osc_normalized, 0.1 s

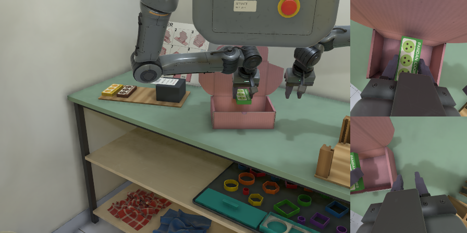R 396 -152 135, 46 8 -88, 17 -99 0, 34. L 407 37 117, 47 8 -88, 16 -99 0, 54. Base. Camera -965 20 686, 88 19 -44, 20 -98 -2

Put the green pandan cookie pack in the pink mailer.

[0.000, 0.000, 0.000, 0.000, 0.000, 0.000, 0.28, 0.019, -0.051, -0.016, 0.000, 0.000, 0.000, 0.15, 0.000, 0.000, 0.000]
